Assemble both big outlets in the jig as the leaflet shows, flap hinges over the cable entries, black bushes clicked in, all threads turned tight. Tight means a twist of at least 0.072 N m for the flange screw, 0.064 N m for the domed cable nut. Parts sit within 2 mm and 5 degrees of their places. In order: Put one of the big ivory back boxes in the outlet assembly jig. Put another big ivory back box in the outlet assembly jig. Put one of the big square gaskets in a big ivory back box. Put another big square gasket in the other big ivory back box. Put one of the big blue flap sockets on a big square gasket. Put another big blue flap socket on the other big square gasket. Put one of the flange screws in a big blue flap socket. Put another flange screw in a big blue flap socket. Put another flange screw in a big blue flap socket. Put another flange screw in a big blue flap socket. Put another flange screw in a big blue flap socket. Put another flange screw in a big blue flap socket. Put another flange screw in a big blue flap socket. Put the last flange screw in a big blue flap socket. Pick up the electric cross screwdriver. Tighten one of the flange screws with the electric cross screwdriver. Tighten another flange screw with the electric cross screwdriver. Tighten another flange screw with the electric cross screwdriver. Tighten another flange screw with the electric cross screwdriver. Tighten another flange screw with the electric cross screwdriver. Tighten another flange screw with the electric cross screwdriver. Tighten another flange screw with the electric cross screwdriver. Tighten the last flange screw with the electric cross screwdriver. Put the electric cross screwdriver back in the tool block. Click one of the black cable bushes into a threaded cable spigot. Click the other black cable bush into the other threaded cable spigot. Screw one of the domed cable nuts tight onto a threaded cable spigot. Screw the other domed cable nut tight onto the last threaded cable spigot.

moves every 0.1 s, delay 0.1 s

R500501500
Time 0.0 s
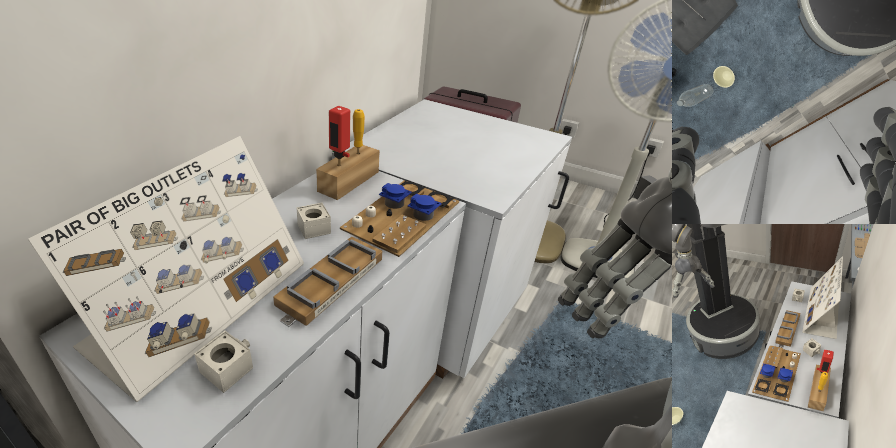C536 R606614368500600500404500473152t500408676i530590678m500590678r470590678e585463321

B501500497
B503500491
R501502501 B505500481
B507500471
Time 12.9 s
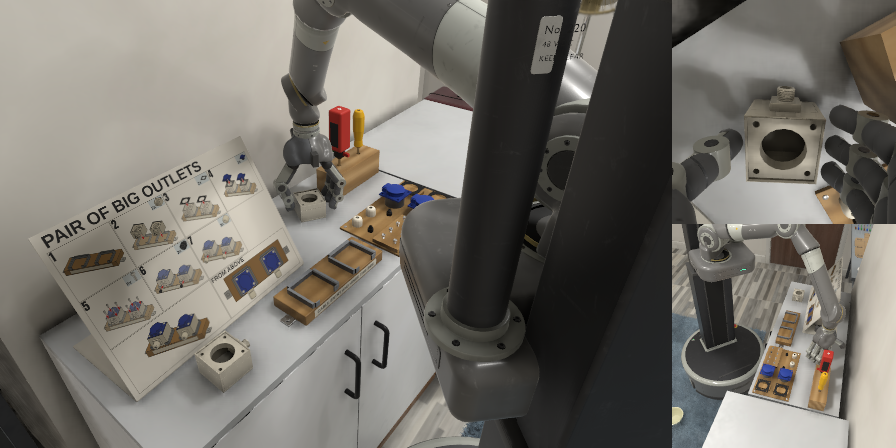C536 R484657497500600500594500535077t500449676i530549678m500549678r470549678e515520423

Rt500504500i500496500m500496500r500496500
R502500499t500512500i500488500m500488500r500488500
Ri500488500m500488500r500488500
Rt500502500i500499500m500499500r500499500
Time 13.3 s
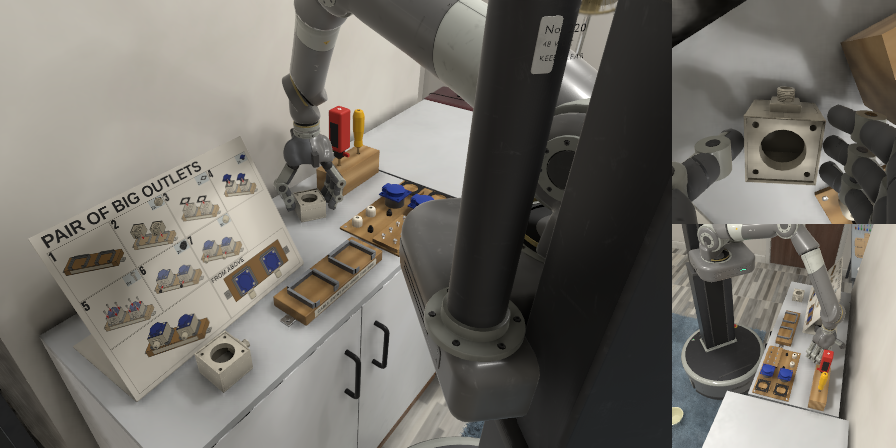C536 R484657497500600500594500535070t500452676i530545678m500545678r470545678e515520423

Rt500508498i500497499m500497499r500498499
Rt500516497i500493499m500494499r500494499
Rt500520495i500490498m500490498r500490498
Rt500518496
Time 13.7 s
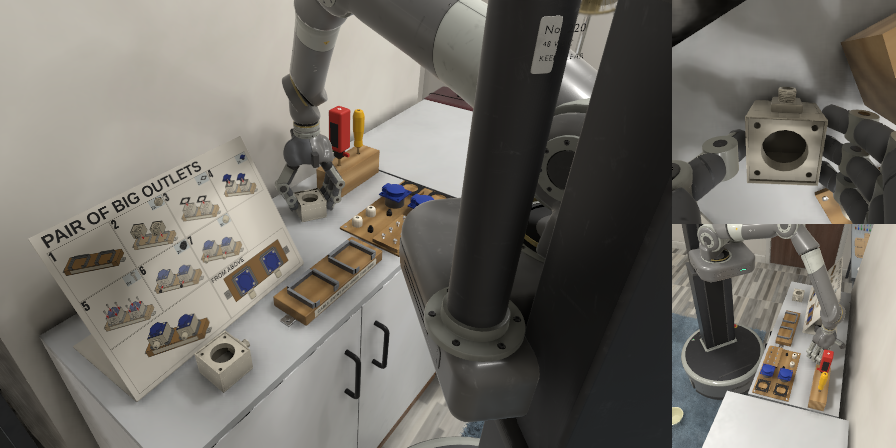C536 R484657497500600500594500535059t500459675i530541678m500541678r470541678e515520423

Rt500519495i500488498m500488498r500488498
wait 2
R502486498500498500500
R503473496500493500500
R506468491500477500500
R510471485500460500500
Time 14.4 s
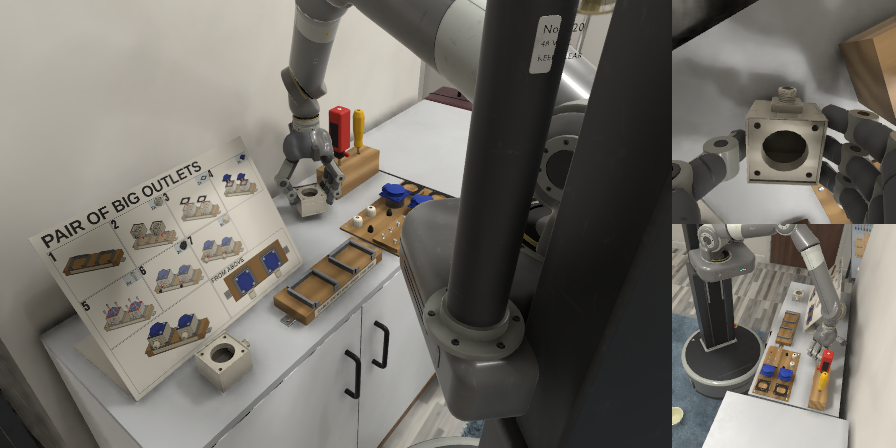C536 R485651496500600500592500540059t500459675i530541678m500541678r470541678e516516422

R511478483500453501500
R511484482500451500500
R512488481499450500500
R511491480499450500500
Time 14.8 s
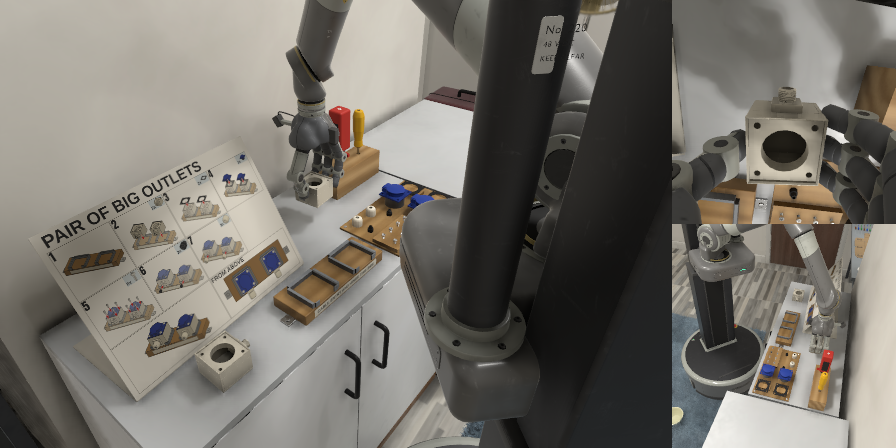C536 R488641489500600501546499589059t500459675i530541678m500541678r470541678e525502419

R512493480500450500500
R513493478500450500500
R513494478499450499500
R513495478499450499500
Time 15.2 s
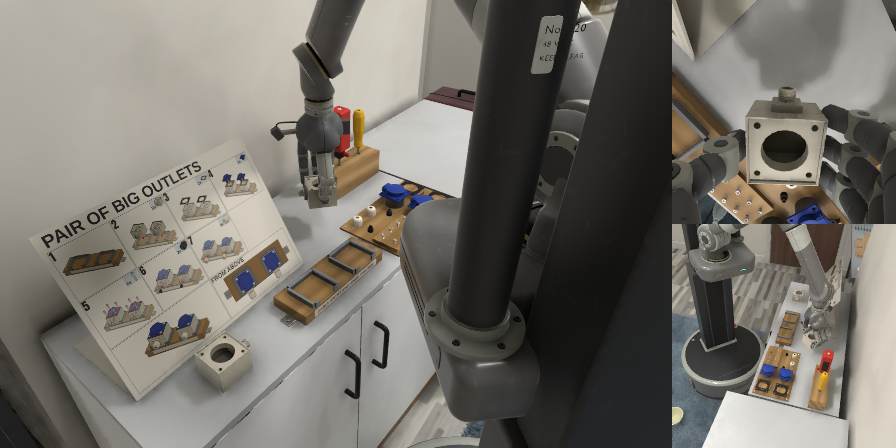C536 R493637480499600501470499595059t500459675i530541678m500541678r470541678e536494419

R513496477499450500500
R513497477500450500500
R513498477500451500500
R513498477499451500500
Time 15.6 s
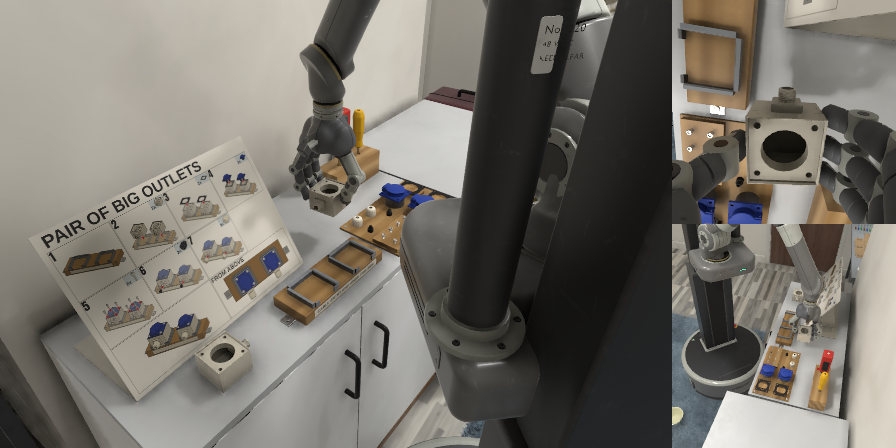C536 R498635471500600501411500546059t500459675i530541678m500541678r470541678e545488418

R513498477499450500500
R514499476500450500500
R514499474500450500500
R515499472500453500500
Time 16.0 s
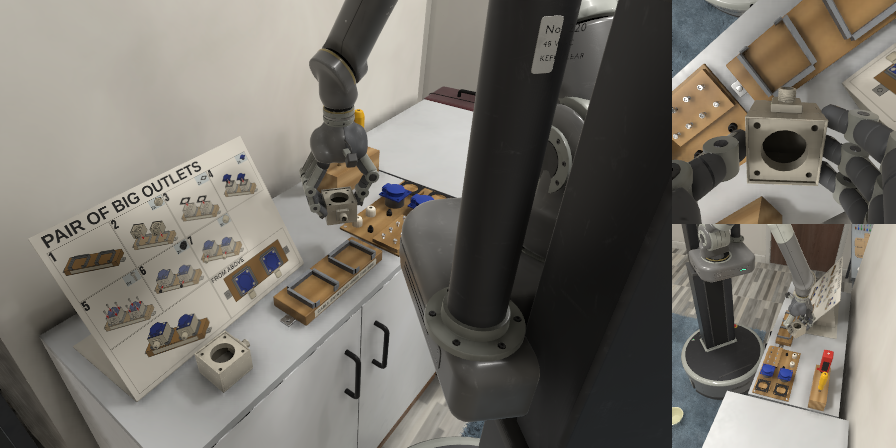C536 R503634460500600501405500470059t500459675i530541678m500541678r470541678e554484418

R517500470500463500500
R518500470500476500500
R511500481500488500500
R504500493
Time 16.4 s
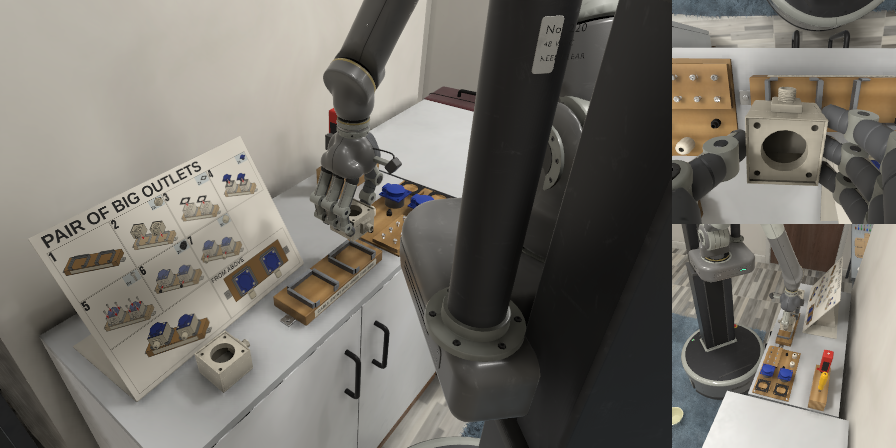C536 R510634448500600501436501423059t500459675i530541678m500541678r470541678e560480414

hold
hold
R502516497499503500500
R501531495498504500500
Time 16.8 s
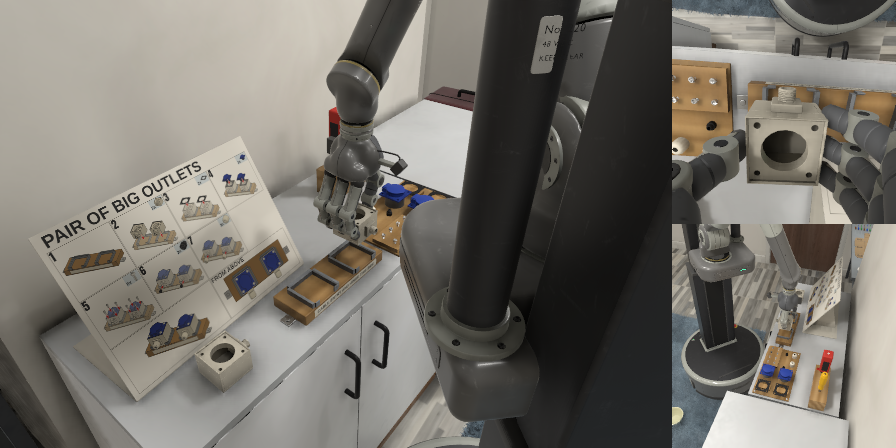C536 R511634446500600501439501421059t500459675i530541678m500541678r470541678e561479414

R500532495499503500500
R501525496500502500500
R502518497
R502515499
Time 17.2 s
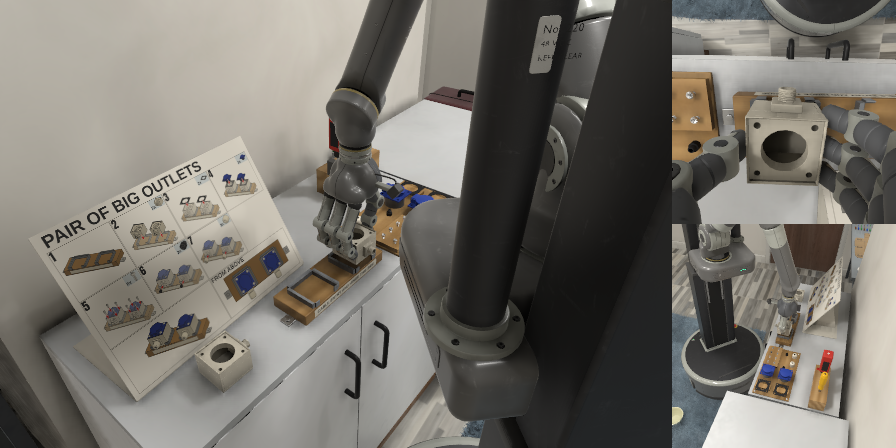C536 R510646444500600499435499424059t500459675i530541678m500541678r470541678e554487421

R502509500
R503507499500501500500
hold
hold
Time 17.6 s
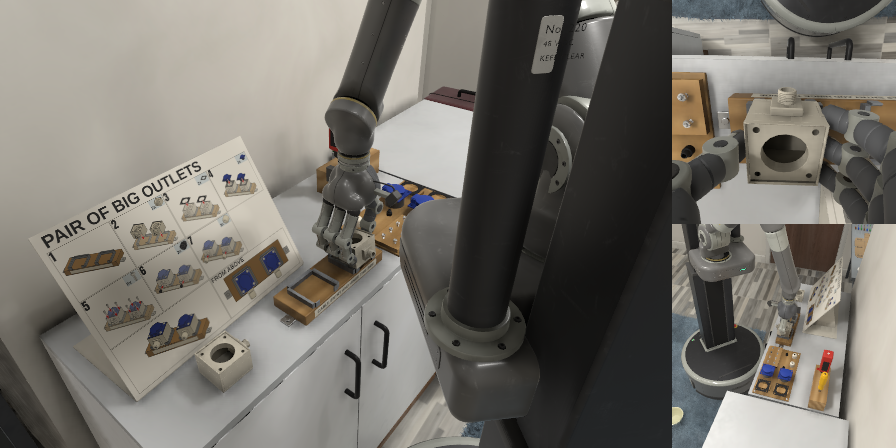C536 R510649444501600499435499424059t500459675i530540677m500541677r470541678e552489422

R504502498502500502500
R504498498503499504500
R503496499505499507500
R502495500506498509500
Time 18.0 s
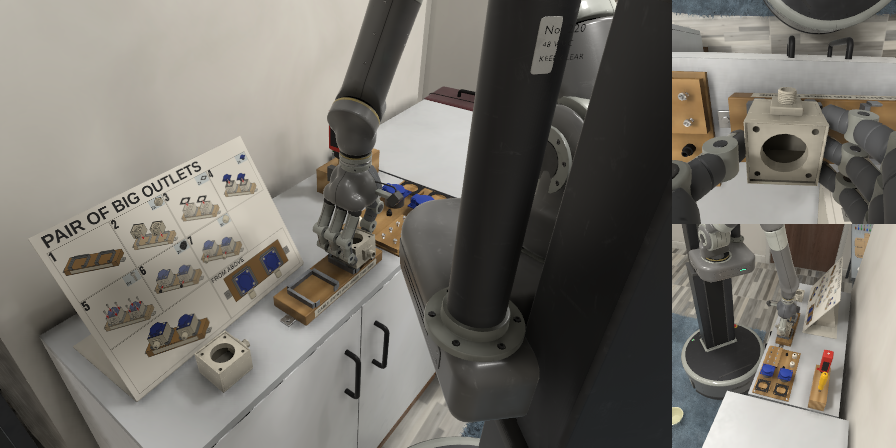C536 R510648444498600501436499424059t500459675i530541678m500541677r470541678e552487421

R502497499504498506500
hold
R501500500501500500500
hold
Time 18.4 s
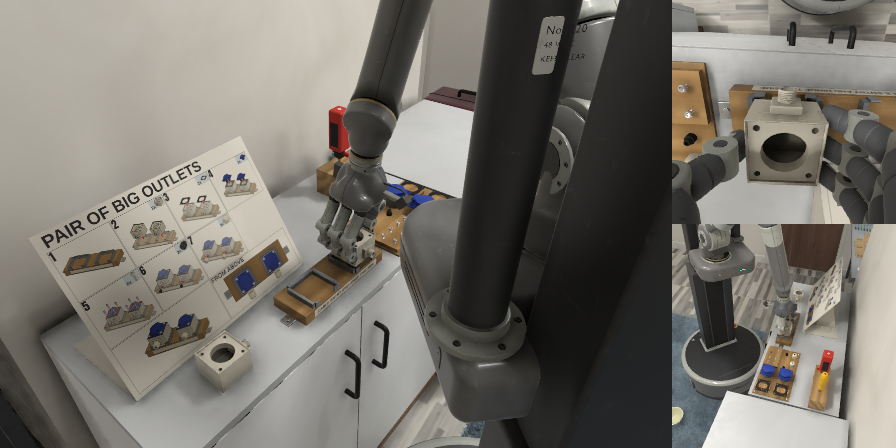C536 R510647444490599506437498422059t500459675i530541678m500541677r470541678e552485418

R502501499
hold
R501504500499500498500
R500506500498500495500
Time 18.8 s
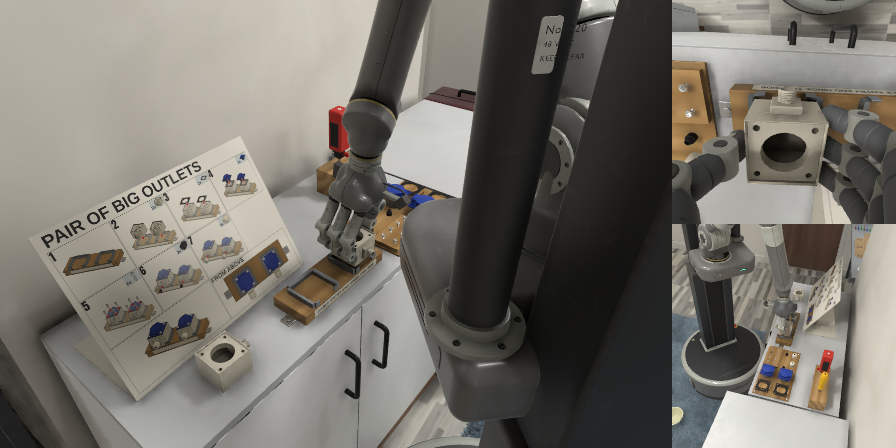C536 R510647444490599506437499422059t500459675i530541678m500541677r470541678e552484417

R501509500
R501511499
R502508499500500500500
hold
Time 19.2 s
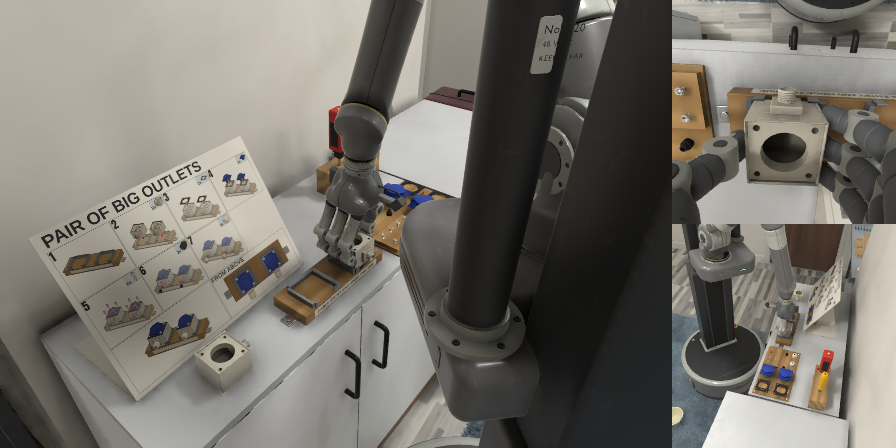C536 R510650445495600504437500422059t500459675i530541678m500541677r470541678e549488420

hold
Rt500514498i500491499m500491499r500491499
Rt500505500i500497500m500497500r500497500
Rt500499500i500501500m500501500r500501500
Rt500498500i500502500m500502500r500502500
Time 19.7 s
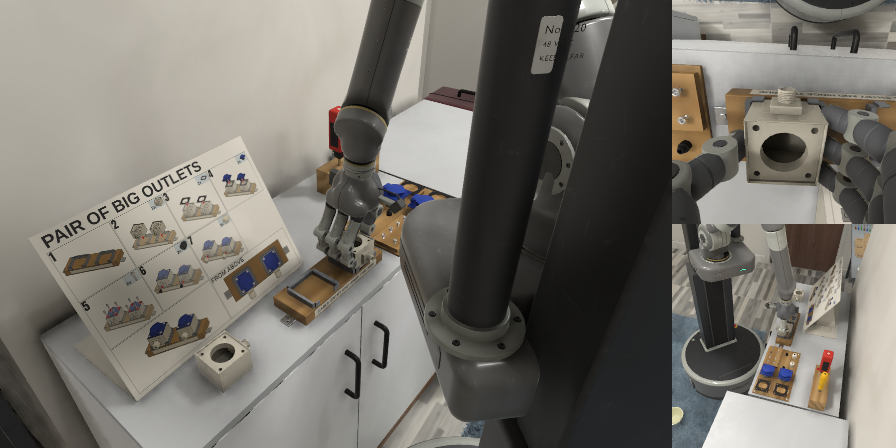C536 R510651445495600504437500422061t500457675i530541678m500541678r470541678e549488420

Rt500497500i500503500m500503500r500503500
Rt500496500i500504500m500504500r500504500
hold
Rt500497500
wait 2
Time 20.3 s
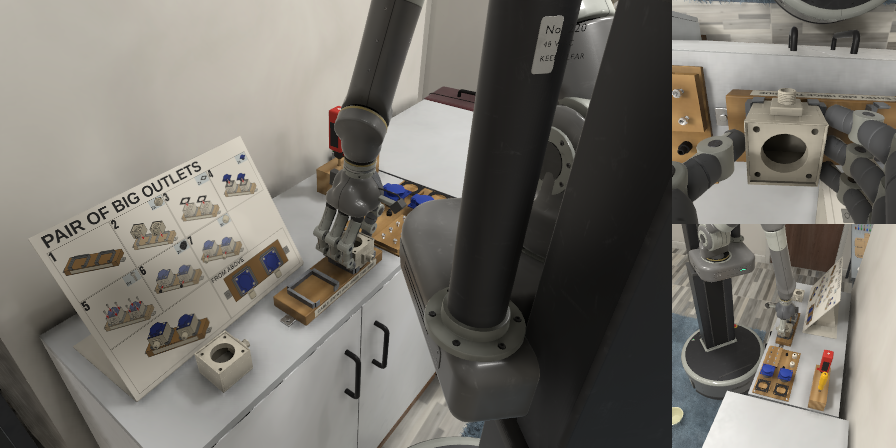C536 R510651445495600504437500422070t500453675i530546678m500546678r470546678e549488420

R502499499t500496500i500504500m500504500r500504500
R501488499
R500476498500499500500r500503500
R493475490500495500500
R484481479500490500500
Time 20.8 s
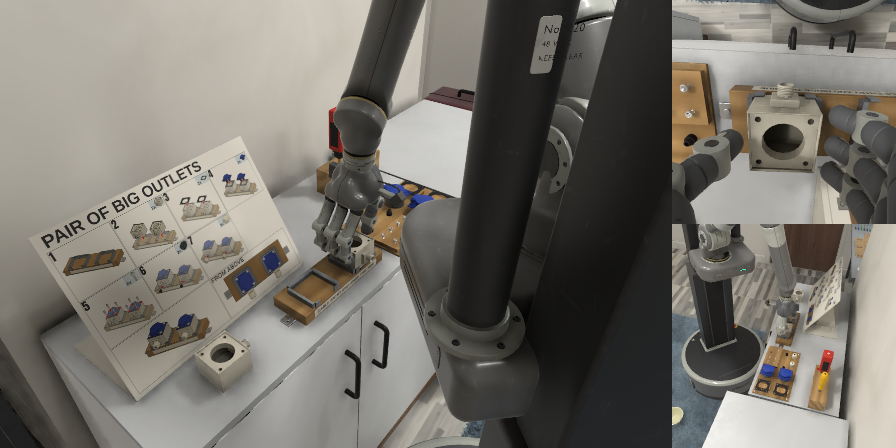C536 R509645444495600504437500422076t500450675i530549678m500549678r470549678e553484418

R473489466499480499500
R465495457499469498500
R462500452499463498500
R461503451500461499500
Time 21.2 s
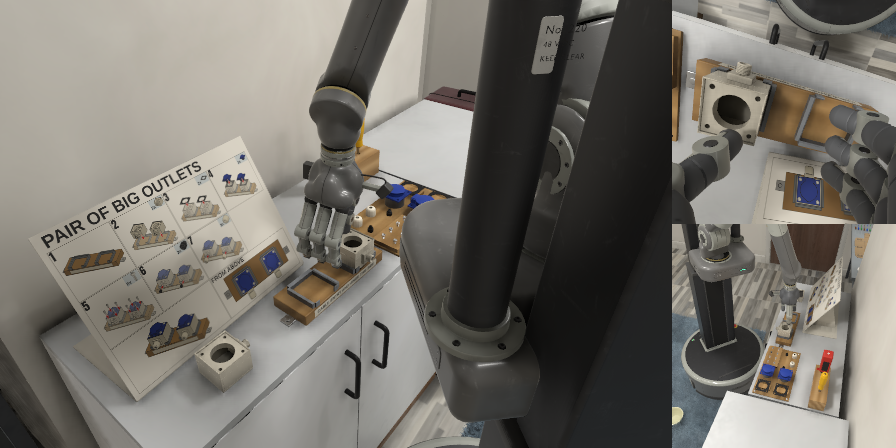C536 R498639431495600502464500407077t500449675i530549678m500549678r470549678e550481412

R460505451500461499500
R461506450500462499500
R461507450500463499500
R461508451501463499500
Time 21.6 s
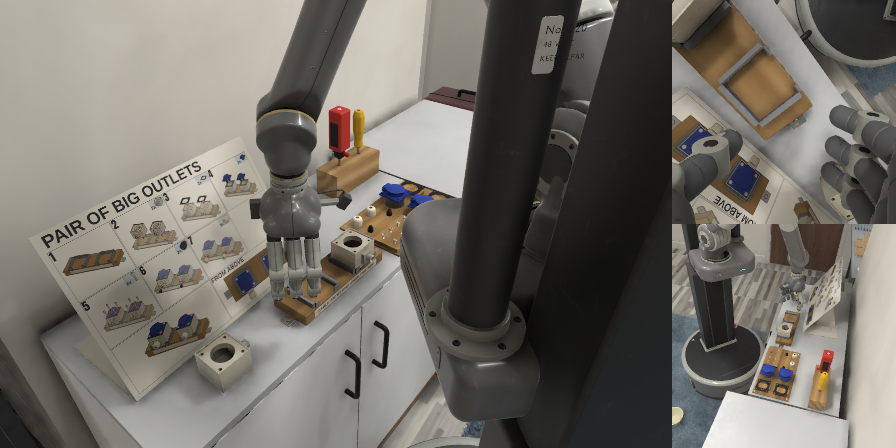C536 R480641409498600499523500403077t500449675i530549678m500549678r470549678e538485410

R461509451501466499500
R462509451501471500500
R467508457500480500500
R474506465500490501500
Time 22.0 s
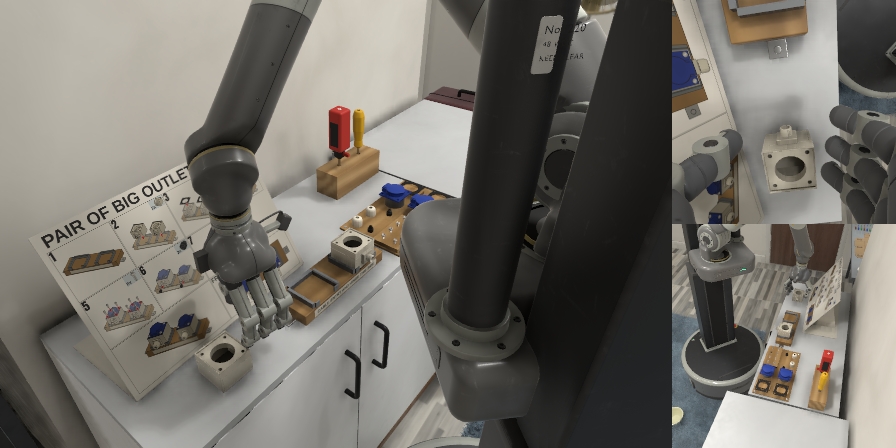C536 R462644387501600500569499427077t500449675i530549678m500549678r470549678e522493406

R486504480500497501500
hold
hold
hold
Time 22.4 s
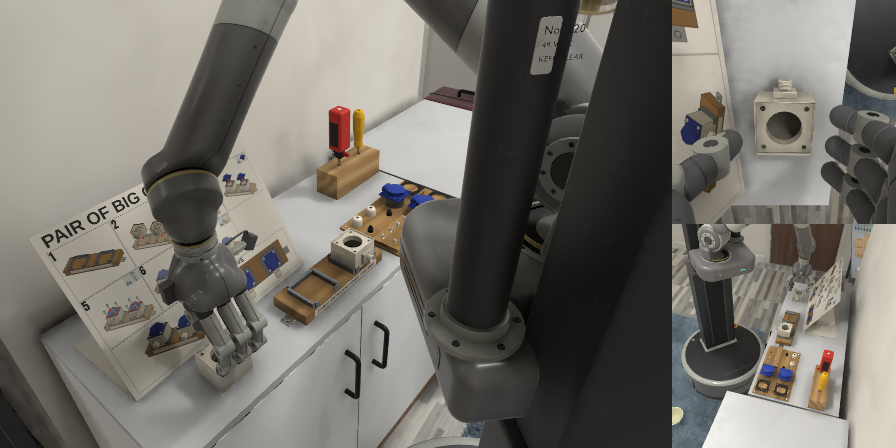C536 R454646378501600500575499434077t500449675i530549678m500549678r470549678e515497403

hold
hold
R500501499
R500501498
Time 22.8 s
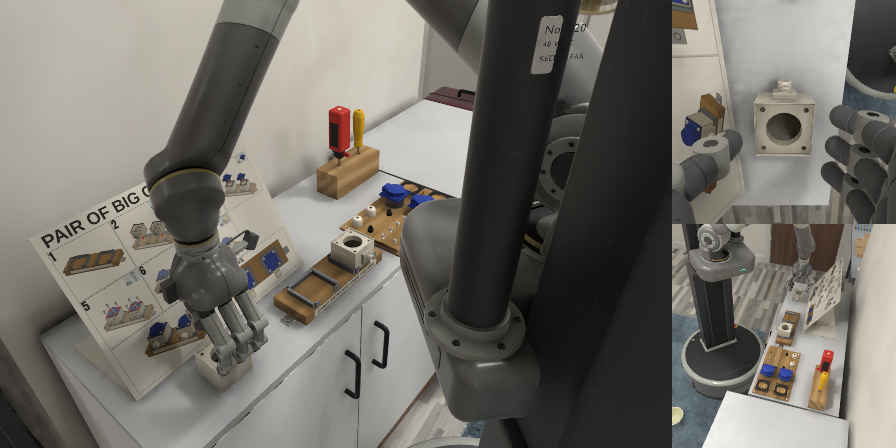C536 R454646378500600499575499434077t500449675i530549678m500549678r470549678e515497403

hold
hold
hold
R502511498501498501500
R502522498501496501500
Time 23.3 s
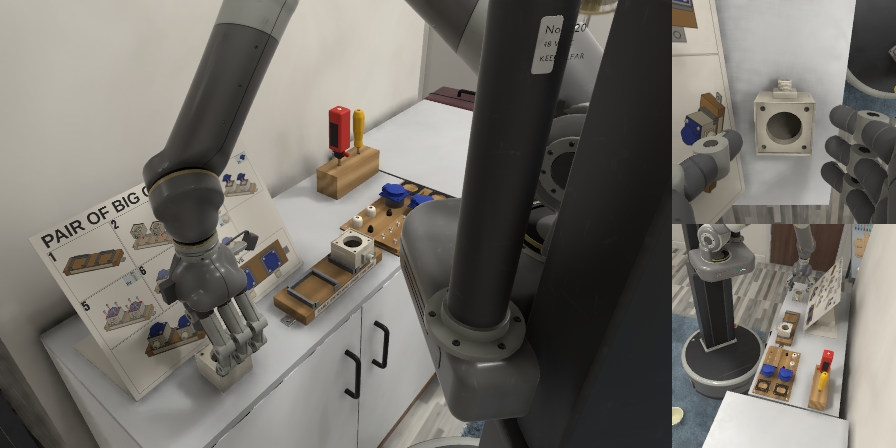C536 R454646378500600499575499434077t500449675i530549678m500549678r470549678e515497403

R502525498
R501522499
R501513499
hold
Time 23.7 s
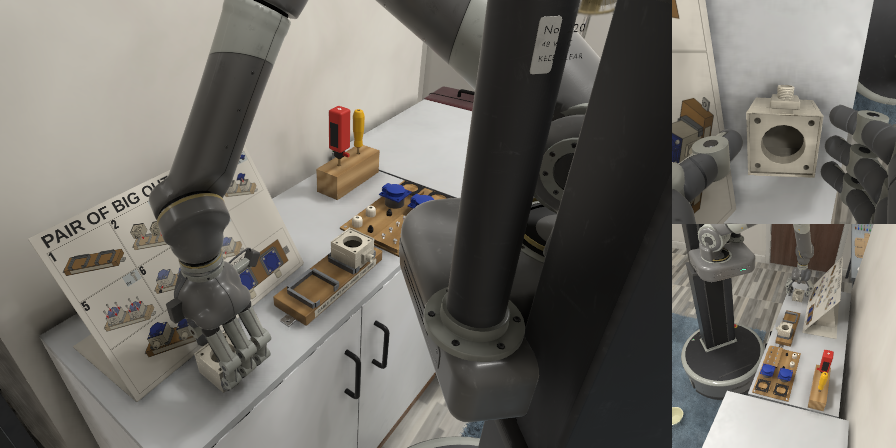C536 R454656378500600500577500436077t500449675i530549678m500549678r470549678e509503402

hold
Rt500504500i500496500m500496500r500496500
Rt500512500i500488500m500488500r500488500
Ri500488500r500488500
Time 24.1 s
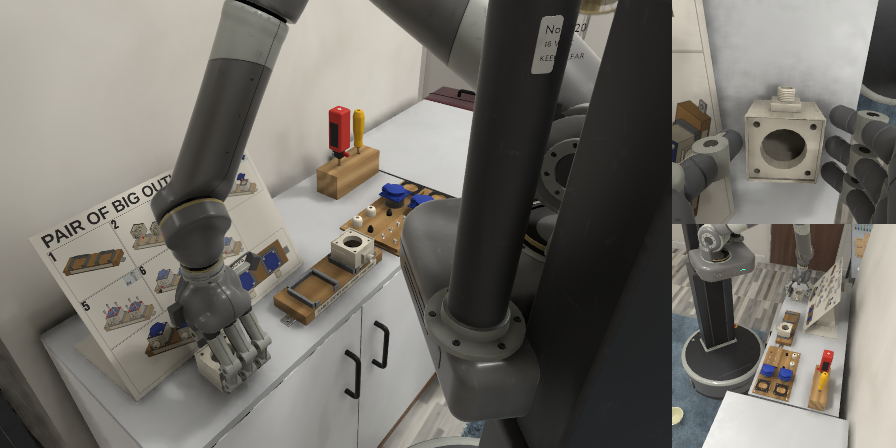C536 R455656378500600500577500436076t500449675i530549678m500549678r470549678e509503402

Rt500502500i500499500m500499500r500499500
Rt500508499i500498499m500498500r500498499
Rt500515497i500494499m500494499r500494499
Rt500520496i500490499m500490499r500490499
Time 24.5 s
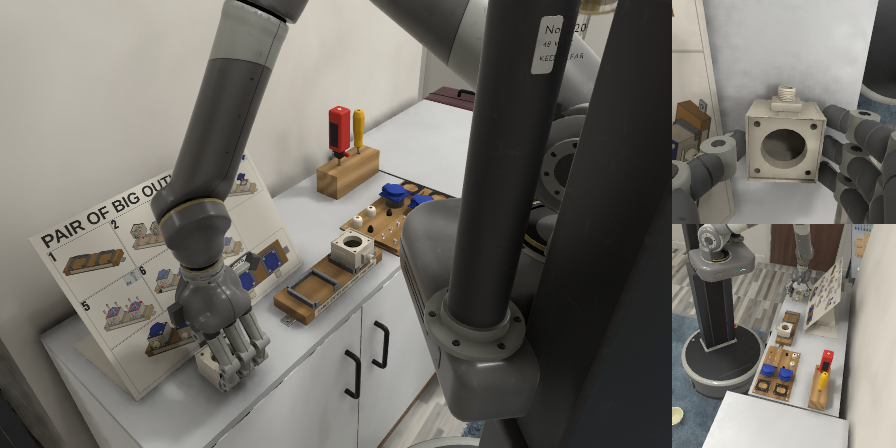C536 R454656378500600500577500436061t500457675i530542678m500542678r470542678e509503402

Rt500518496i500490498r500490498
Rt500519496i500488498m500488498r500488498
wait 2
R502487499501501500500
R504472502501505500500
R512463512500518501500
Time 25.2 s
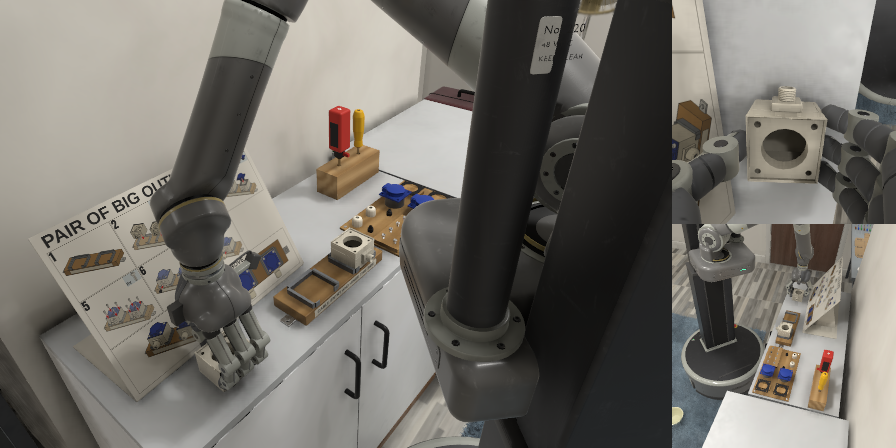C536 R455654378500600500577500436059t500459675i530541678m500541678r470541678e510502402

R521462523500533501500
R528470533500543500500
R533479537500548500500
R536487541500550500500
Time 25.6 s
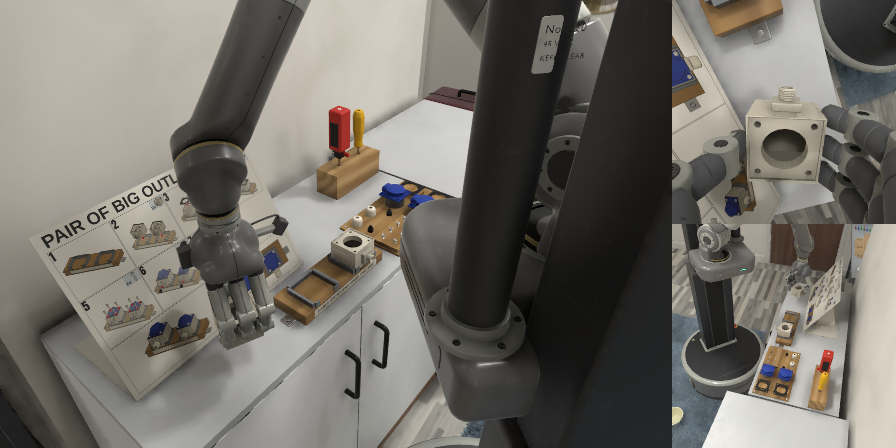C536 R463639387499600500541500409059t500459675i530541678m500541678r470541678e525487402

R538492543500550500500
R538495544500549500500e511501511
R537497543500544500500e508503512
R534498538500531500500
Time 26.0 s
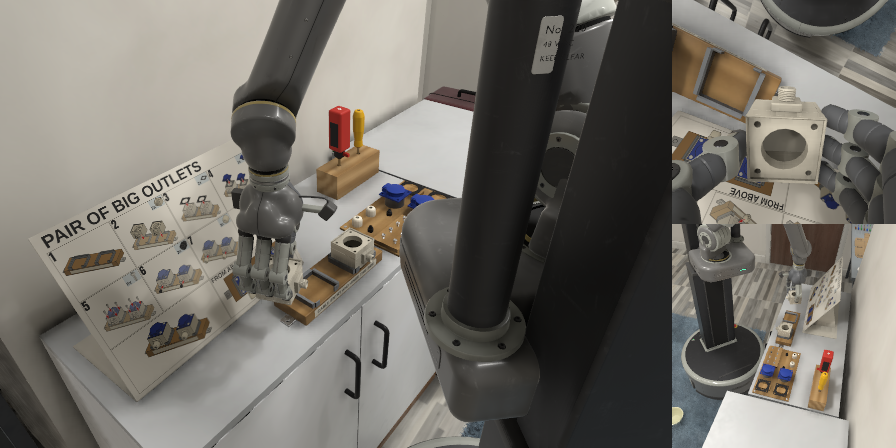C536 R478634407499600500465500406059t500459675i530541678m500541678r470541678e538479402

R528500531500516500500
R517500518501506499500
hold
hold
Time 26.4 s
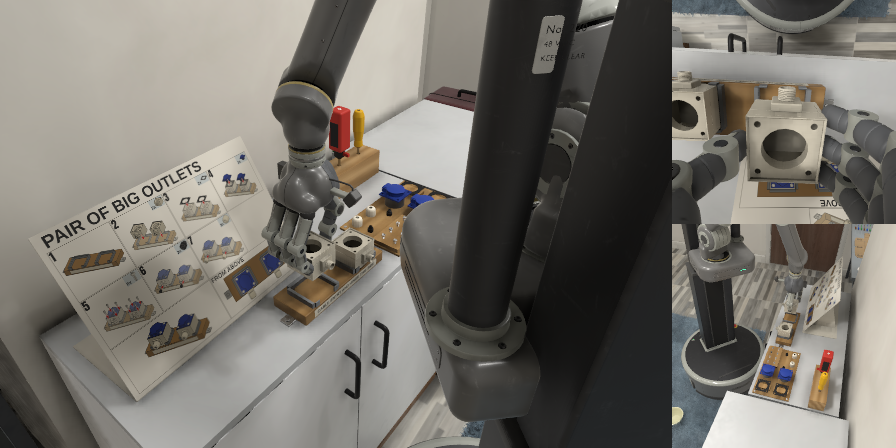C536 R490633420499600500437499422059t500459675i530541678m500541678r470541678e545477404

hold
R501517499
R500532499
R500533499
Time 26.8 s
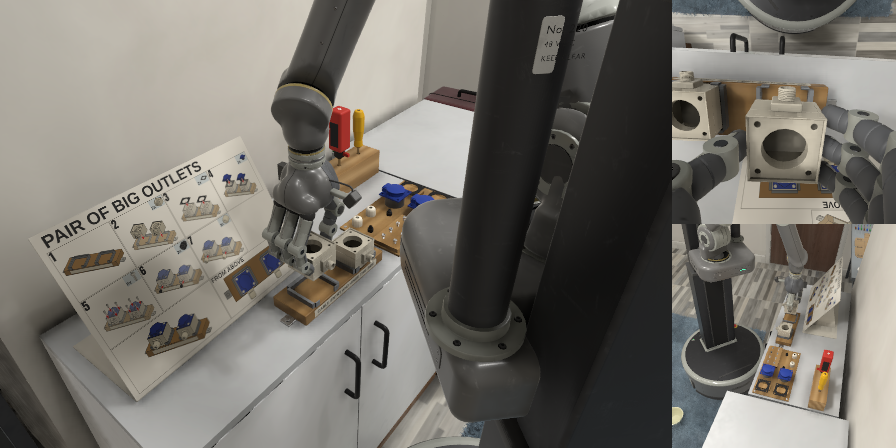C536 R490636420500600501437500422059t500459675i530541678m500541678r470541678e543479405

R501525499
R502519498500500501500
R502515499
R501510498
